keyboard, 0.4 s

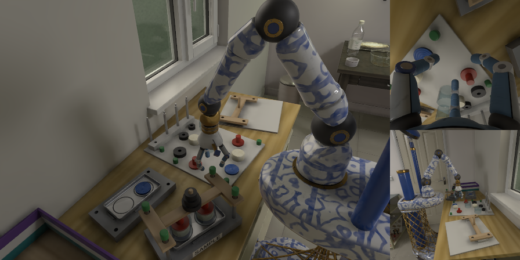R 27 659 720, 0 100 0, -95 0 31, 68, tips 0 -42 147, 36 21 146, -36 21 146. Base. Camera 744, -3 58 82, 100 5 0

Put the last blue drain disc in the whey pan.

> d73 f27 w22 e2
